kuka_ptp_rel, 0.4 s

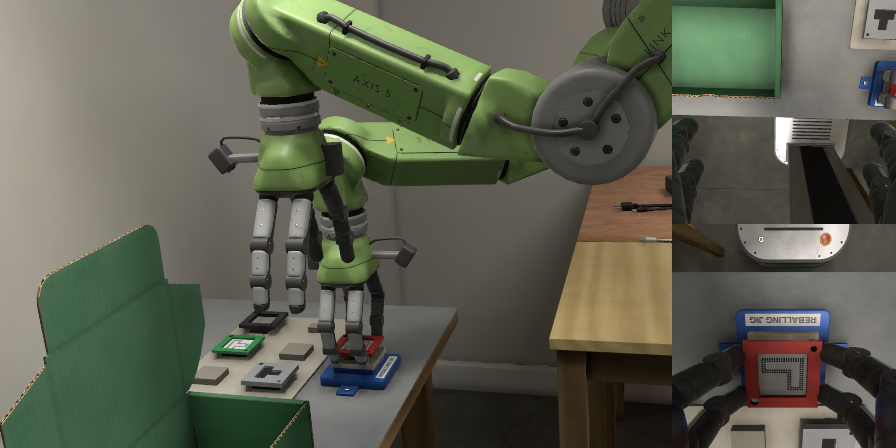R joints -27 -25 52 69 140 119 76, 386 -38 45, 0 0 -100, -2 100 0, 53, tips 18 -35 146, 18 34 146, -18 33 146, -18 -36 146. L joints -5 -56 88 83 114 155 -152, 352 175 217, 0 0 -100, 0 -100 0, 126, tips 18 74 147, 18 -74 147, -18 -74 147, -18 74 147. Torso joints 820. Base. Camera 18 953 495, 35 -90 -26, -94 -33 -9

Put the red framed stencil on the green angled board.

R: PTP_REL {A1 -0.03, A2 0.96, A3 -1.82, A4 -0.61, A5 1.20, A6 -2.18, A7 1.23}
R: GRIP(38.0)
L: PTP_REL {A1 0.02, A2 0.05, A3 0.00, A4 -0.06, A5 0.01, A6 0.00, A7 -0.02}
